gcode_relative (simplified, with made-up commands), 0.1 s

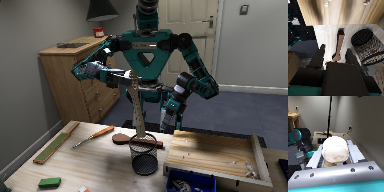R 568 106 341, 24 97 -6, 92 -21 33, 60. L 490 205 110, 21 -37 -91, 96 -9 26, 58. Camera 1149 351 608, -83 -30 -47, -30 95 -8

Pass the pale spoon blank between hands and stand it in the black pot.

T1 G91 G1 X1.0 Y0.5 Z-0.9 A-0.1 B0.3 C0.0 S49.8
